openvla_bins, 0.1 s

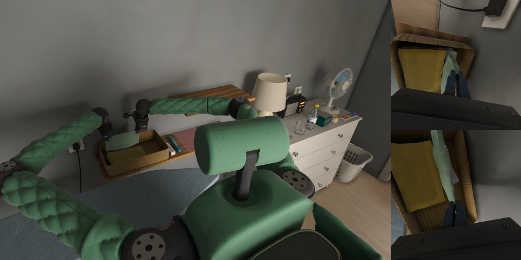R -343 3 1482, -34 61 72, -45 -78 44, 5. L -496 45 1403, -13 55 83, -44 -78 44, 5. Base. Camera 975, 4 -85 -53

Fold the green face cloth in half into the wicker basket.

127 128 130 129 127 129 10 127 127 130 128 128 128 9 128 128 128
